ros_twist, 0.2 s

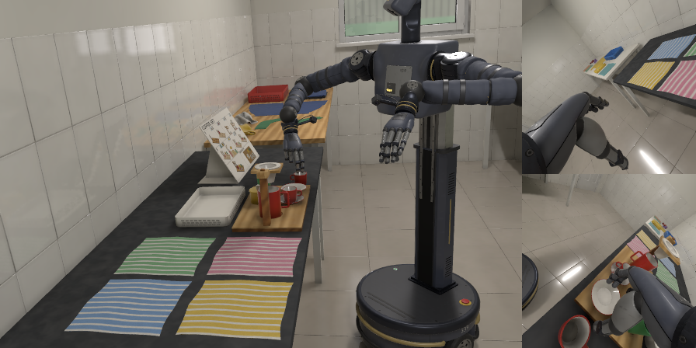R 433 -243 103, 0 0 -100, 49 87 1, 75, tips 15 2 124, 24 92 125, 6 92 125, -10 40 66, -22 40 59. L 551 357 284, 24 10 -97, -88 -39 -26, 96, tips 15 12 123, 21 -104 125, 4 -106 126, -13 -106 122, -28 -104 102. Base. Camera 1585 1309 706, -50 -81 -31, -83 55 -8

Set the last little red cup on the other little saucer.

right_twist: {linear: {x: -0.079, y: -0.070, z: -0.002}, angular: {x: -0.04, y: 0.01, z: 0.49}}
right_gripper: {position: 0.075}
right_thumb: {thumb_x: 0.000, thumb_y: 0.000, thumb_z: 0.000}
right_index: {index_x: 0.000, index_y: 0.000, index_z: 0.000}
right_middle: {middle_x: 0.000, middle_y: 0.000, middle_z: 0.000}
right_ring: {ring_x: 0.000, ring_y: 0.000, ring_z: 0.000}
right_little: {little_x: 0.000, little_y: 0.000, little_z: 0.000}
left_twist: {linear: {x: 0.000, y: 0.000, z: 0.000}, angular: {x: 0.00, y: 0.00, z: 0.00}}
left_gripper: {position: 0.096}
left_thumb: {thumb_x: 0.000, thumb_y: 0.000, thumb_z: 0.000}
left_index: {index_x: 0.000, index_y: 0.000, index_z: 0.000}
left_middle: {middle_x: 0.000, middle_y: 0.000, middle_z: 0.000}
left_ring: {ring_x: 0.000, ring_y: 0.000, ring_z: 0.000}
left_little: {little_x: 0.000, little_y: 0.000, little_z: 0.000}
cmd_vel: {linear: {x: 0.000, y: 0.000}, angular: {z: 0.00}}
